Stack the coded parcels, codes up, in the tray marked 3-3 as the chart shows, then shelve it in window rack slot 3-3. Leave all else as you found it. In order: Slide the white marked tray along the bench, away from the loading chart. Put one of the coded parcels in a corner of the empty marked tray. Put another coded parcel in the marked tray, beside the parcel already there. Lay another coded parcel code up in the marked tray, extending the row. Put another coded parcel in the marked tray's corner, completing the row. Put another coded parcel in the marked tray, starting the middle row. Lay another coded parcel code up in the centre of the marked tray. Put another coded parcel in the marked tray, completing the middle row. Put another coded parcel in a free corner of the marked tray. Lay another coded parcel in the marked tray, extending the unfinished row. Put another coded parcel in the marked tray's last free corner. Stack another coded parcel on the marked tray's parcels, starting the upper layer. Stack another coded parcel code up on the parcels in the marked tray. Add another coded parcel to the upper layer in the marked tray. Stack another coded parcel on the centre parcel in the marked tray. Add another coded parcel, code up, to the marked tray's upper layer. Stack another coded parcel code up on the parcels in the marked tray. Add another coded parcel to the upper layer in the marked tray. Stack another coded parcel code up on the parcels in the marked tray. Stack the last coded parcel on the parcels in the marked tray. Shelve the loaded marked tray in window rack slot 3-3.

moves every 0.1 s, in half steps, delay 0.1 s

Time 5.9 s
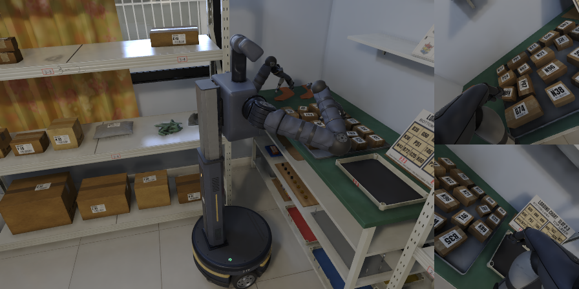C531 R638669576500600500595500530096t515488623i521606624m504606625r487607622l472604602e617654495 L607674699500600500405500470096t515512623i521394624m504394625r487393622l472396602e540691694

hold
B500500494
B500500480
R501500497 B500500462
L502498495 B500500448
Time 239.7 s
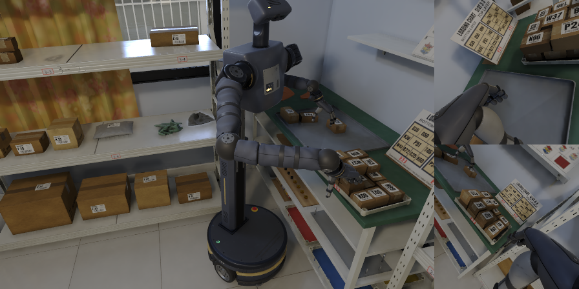C531 R605672451512599508583486554096t515488623i521606624m504606625r487607622l472604602e505626453 L647696630492599508409490539085t515503624i521404625m504403625r487403622l472403606e560638676

L478508607498478497500e422468480
L477508605498478497500e440456492
L475508606500478496500e447468484
L472508605498478497500e449488471
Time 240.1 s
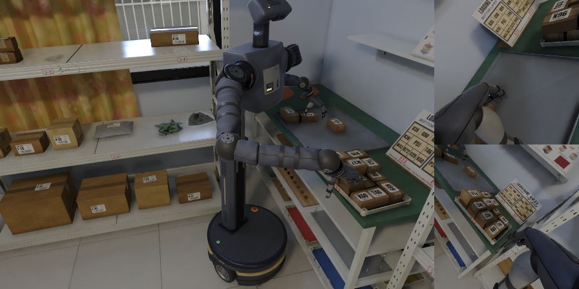C531 R605672451511599508583486554096t515488623i521606624m504606625r487607622l472604602e505626453 L642697650494600506404492525085t515503624i521404625m504403625r487403622l472403606e548632673

L470508605498476497500e456498467
L469510603500476496500e466504469
L468512601498478497500e474516466
L466512602498478497500e483512475
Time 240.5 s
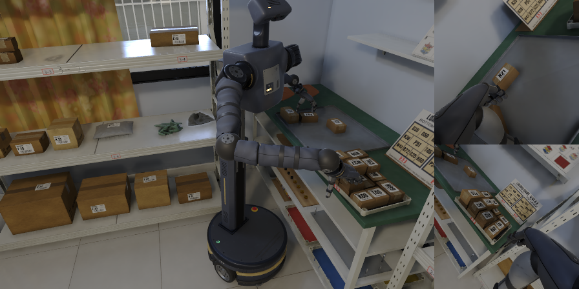C531 R605672451511599508583486554096t515488623i521606624m504606625r487607622l472604602e505626453 L635700676496600502400496506085t515503624i521404625m504403625r487403622l472403606e537632665

L464514603499478498500e490498490
L465514600499478498500
L464514594498478497500
L466514586500480496500
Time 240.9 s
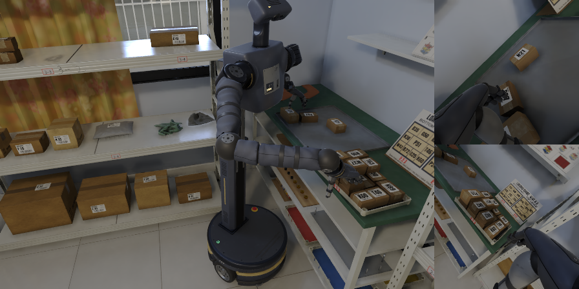C531 R605672451511599508583486554096t515488623i521606624m504606625r487607622l472604602e505626453 L627703699498600500401498489085t515503624i521404625m504403625r487403622l472403606e536631664

L473512566501484497500
L482508545500490500500e505514497
L491504521500496500500e503516494
L498502505
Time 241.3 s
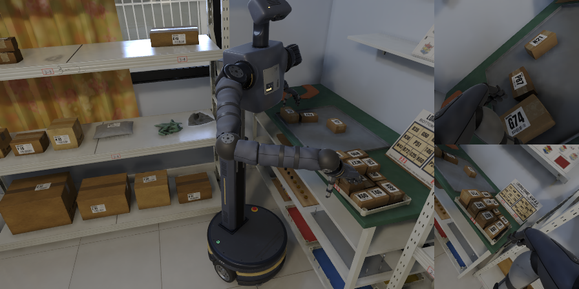C531 R605672451511599508583486554096t515488623i521606624m504606625r487607622l472604602e505626453 L622705709500600500402500480085t515503624i521404625m504403625r487403622l472403606e537633663

hold
L500500500
L500502500
L502518499
L503536498e512530489
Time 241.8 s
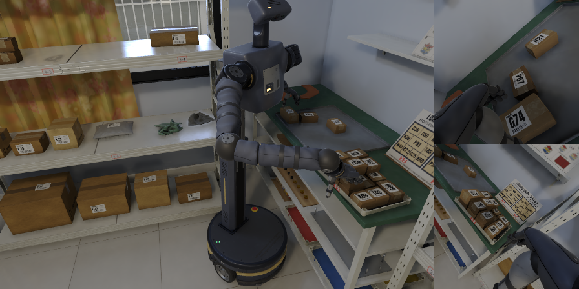C531 R605672451511599508583486554096t515488623i521606624m504606625r487607622l472604602e505626453 L622705709500600500402500480085t515503624i521404625m504403625r487403622l472403606e537633663

L504546500e516538484
L501546502e517540481
L500540500
L499534498
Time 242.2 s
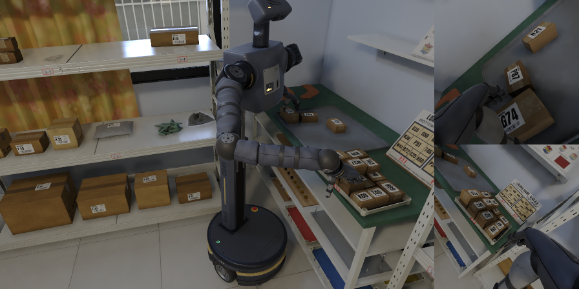C531 R605672451511599508583486554096t515488623i521606624m504606625r487607622l472604602e505626453 L623716709500600500402500480085t515503624i521404625m504403625r487403622l472403606e541642660

L500522500
L500512500
hold
hold
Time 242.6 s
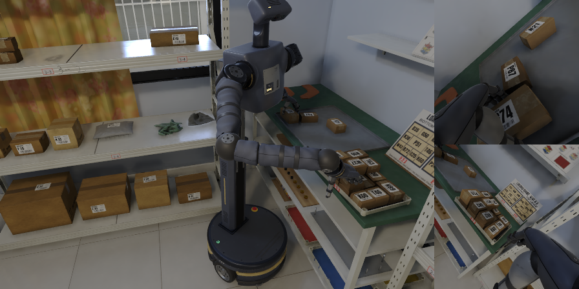C531 R605672451511599508583486554096t515488623i521606624m504606625r487607622l472604602e505626453 L623719709500600500402500480085t515503624i521404625m504403625r487403622l472403606e542644659

Lt500495500i500505500m500505500r500504500l500503502
Li500506500r500505500l500504502
Lt500495500i500506500m500506500
Lt500495500i500506500m500505500r500505500l500502501
Lt500495500i500506500m500505500r500505500l500504501
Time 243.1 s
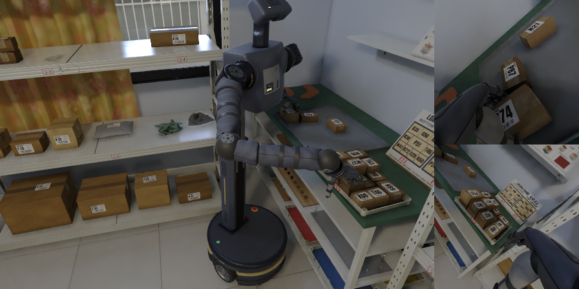C531 R605672451511599508583486554096t515488623i521606624m504606625r487607622l472604602e505626453 L623719709500600500402500480075t515498624i521409625m504408625r487407622l472406607e542644659

Lt500499500i500501500m500505500r500505500l500504501
Lt500496500i500502500m500501500r500506500l500507501
Lt500489500i500505500
Lt500483500i500508500m500502500r500501500
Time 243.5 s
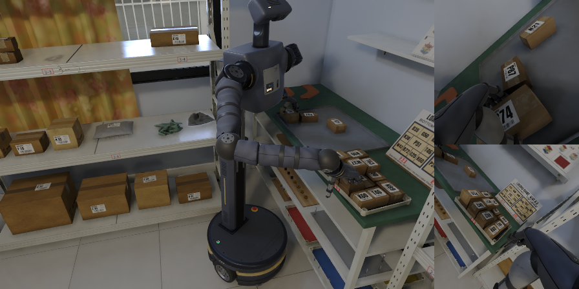C531 R605672451511599508583486554096t515488623i521606624m504606625r487607622l472604602e505626453 L623719709500600500402500480072t515498624i521412625m504412625r487413622l472412609e542644659

Lt500483500
Lt500482500i500509500m500505500
Lt499483500l500502500
hold
Lr501502500
Ll500503501
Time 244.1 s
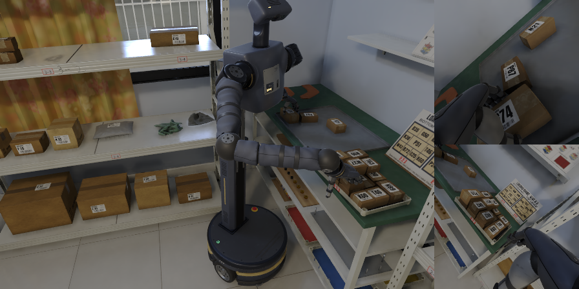C531 R605672451511599508583486554096t515488623i521606624m504606625r487607622l472604602e505626453 L623719709500600500402500480068t516496625i521412625m504412625r488412622l472414609e542644660

hold
L500494500
L500486500r500502500l501501500
L501466502
L501446497
L505428481499504498500e471442521
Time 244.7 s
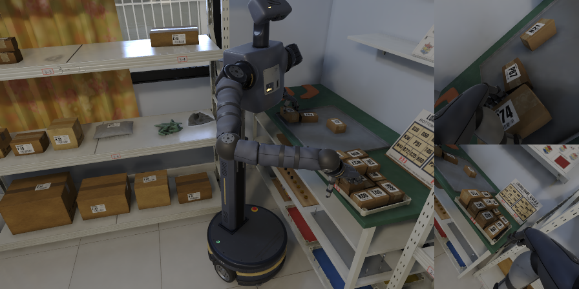C531 R605672451511599508583486554096t515488623i521606624m504606625r487607622l472604602e505626453 L623714709500600500402500480068t516496625i521413625m504412625r488412622l473414609e540641660

L510422460499508498500e467424528
L519440432500514500500e474450510
L526462407500520500500e483486491
L529474396500524500500
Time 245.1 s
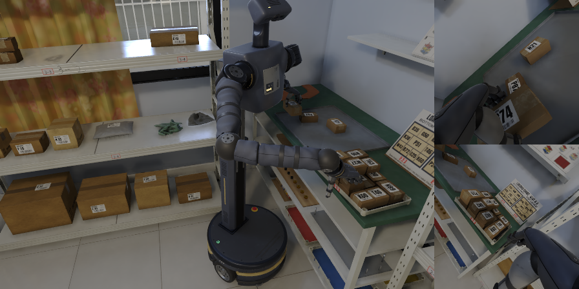C531 R605672451511599508583486554096t515488623i521606624m504606625r487607622l472604602e505626453 L626700698500600500401500489068t516496625i521413625m504412625r488412622l473414609e534630663

L530478395500524500500
L529482396498522501500
L530482398498522501500e507504505
L530484398500524500500e512502514
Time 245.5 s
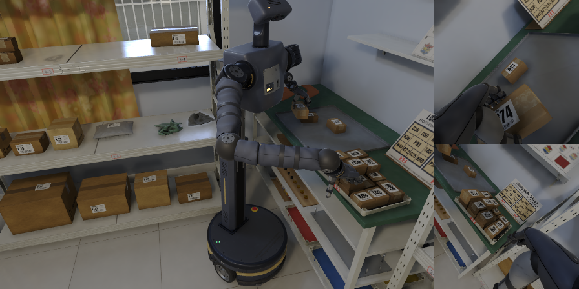C531 R605672451511599508583486554096t515488623i521606624m504606625r487607622l472604602e505626453 L633695674500600500400500506068t516496625i521413625m504412625r488412622l473414609e534631662

L530484395499524498500e518506515
L529484394497524499500e522534499
L529484396498524501500e530558483
L529486396500522500500
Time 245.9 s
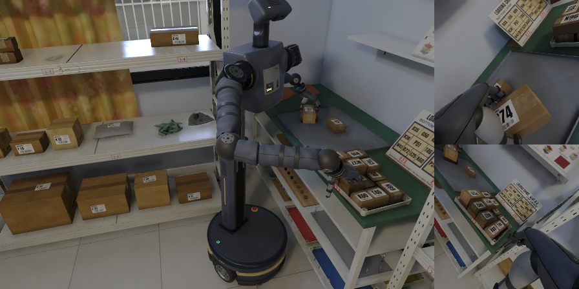C531 R605672451511599508583486554096t515488623i521606624m504606625r487607622l472604602e505626453 L639692651500600500403500525068t516496625i521413625m504412625r488412622l473414609e539638662

L530486395500522500500
L530486395500524500500e560538517
L530486395500524500500e570538518
L529488396498524501500e577546507
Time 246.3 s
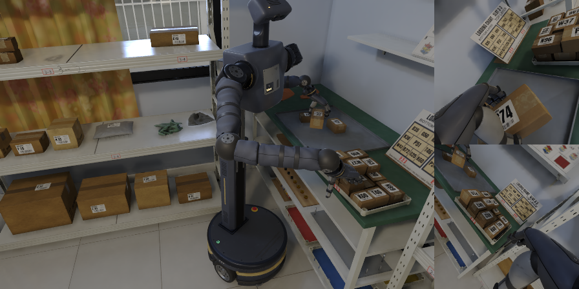C531 R605672451511599508583486554096t515488623i521606624m504606625r487607622l472604602e505626453 L646689628500600501409500542068t516496625i521413625m504412625r488412622l473414609e552647664

L529488396498524501500e585554496
L529490394500522500500t498484499m501504499l499502500e594554488
L529490394499522498500e599550480
L530490395499524498500e602546472
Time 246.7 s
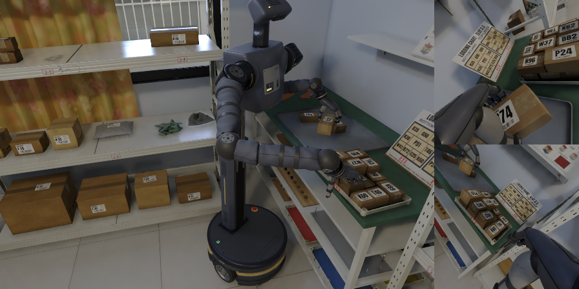C531 R605672451511599508583486554096t515488623i521606624m504606625r487607622l472604602e505626453 L653687604500600501418499557068t515496624i521413625m504412625r488412622l472415609e572659661

L529490396498524501500e605542461
L529492396498524501500
L529494394500524500500
L529496394500522500500
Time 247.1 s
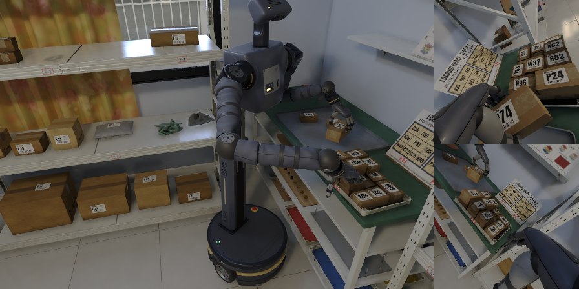C531 R605672451511599508583486554096t515488623i521606624m504606625r487607622l472604602e505626453 L659686581500600501430499571069t515496624i521413625m504412625r488412622l472415609e596667651

L530498395497522499500
L528500395497524499500
L528502395498524501500e569510419
L528504395498524501500t500483500m500504500l501502501e560506415
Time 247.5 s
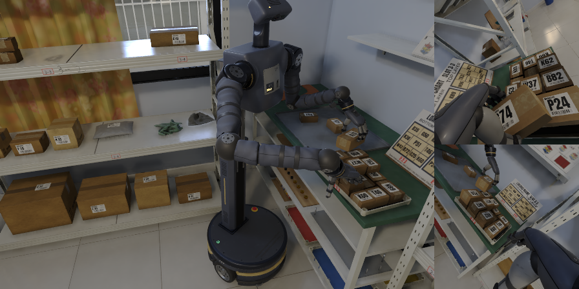C531 R605672451511599508583486554096t515488623i521606624m504606625r487607622l472604602e505626453 L666686557500600501444499583069t515496624i521413625m504412625r488412622l472415609e614670635

L528506395497524499500
L528510395499522498500
L529512396499522498500
L527512402497522499500
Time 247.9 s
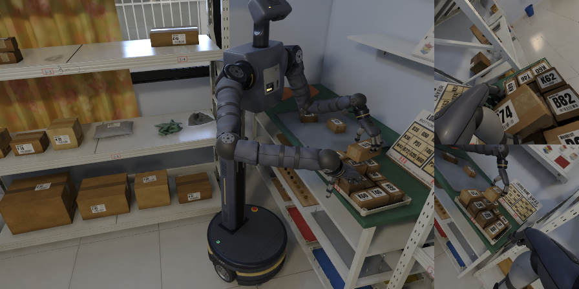C531 R605672451511599508583486554096t515488623i521606624m504606625r487607622l472604602e505626453 L672688534500600501459499591068t515496624i521413625m504412625r488412622l473415609e627668616

L524514408498520501500l500501500
L517512428497516499500
L511508450497510499500
L505504476497506499500
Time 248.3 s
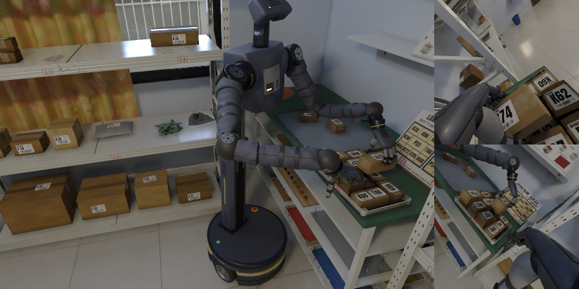C531 R605672451511599508583486554096t515488623i521606624m504606625r487607622l472604602e505626453 L677690517500600501471499596068t515496625i521413625m504412625r488412622l473415609e632665605

L501500493497502499500
hold
hold
L495516503498502501500
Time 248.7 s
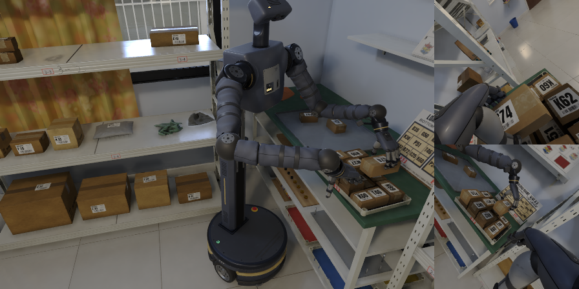C531 R605672451511599508583486554096t515488623i521606624m504606625r487607622l472604602e505626453 L678691514500600501474500597068t515496625i521413625m504412625r488412622l473415609e633664602

L493536504498504501500
L496546505
L499546503
L498546501
